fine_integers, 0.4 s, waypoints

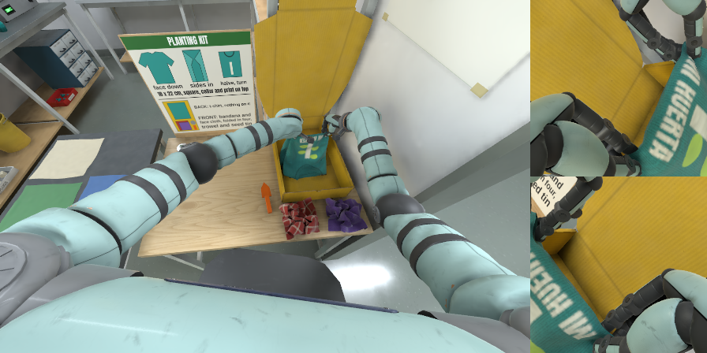R 656 -169 955, 15 8 -98, 87 45 17, 2, tips 14 28 105, 19 42 105, 4 43 106. L 628 -52 954, 17 -4 -99, -96 22 -17, 2, tips 12 -31 106, 18 -45 106, 3 -47 105. Base. Head 7 55. Camera 79 7 1480, 54 7 -84, 12 -99 0
65578,-16929,95491,15827,26002,2276,159,1377,2841,10524,1911,4226,10538,383,4294,10591,62835,-5179,95424,-18832,23725,-2076,166,1231,-3143,10560,1840,-4464,10627,289,-4673,10517,0,0,0,1163,9674

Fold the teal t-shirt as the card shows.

65532,-16908,95574,15831,26004,2278,0,1425,4724,9861,1666,3228,10149,405,3659,10261,62868,-5175,95484,-18880,23784,-1891,0,1424,-5229,9771,1683,-3127,10125,353,-4199,10260,2,-37,-4,1163,9675
